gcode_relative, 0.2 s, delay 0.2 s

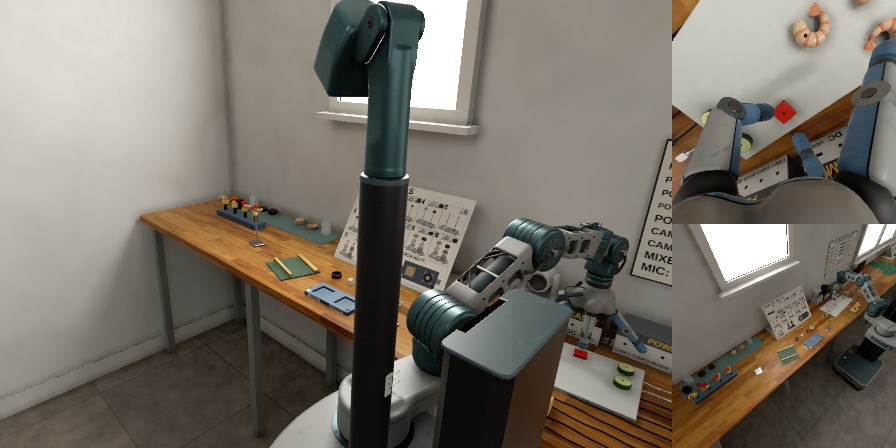R -127 -650 916, 0 0 -100, 21 -98 0, 42, tips 0 -30 157, 124 0 138, 0 30 158, -124 0 138. Base. Camera -336 514 1558, 66 -67 -33, -71 -71 2

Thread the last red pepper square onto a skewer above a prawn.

G91 G1 X0.0 Y-0.2 Z-16.9 A-0.3 B-0.4 C0.0 S42.0
